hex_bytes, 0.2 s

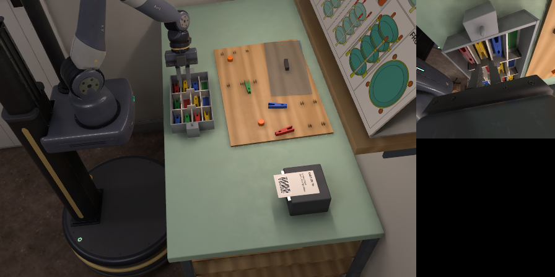R -168 1029 1100, 2 91 -40, 100 1 7, 18. Base. Camera 1922, -6 77 63, 100 8 0

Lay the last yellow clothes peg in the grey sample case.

84A7FC7CF8079797FADA3800800800
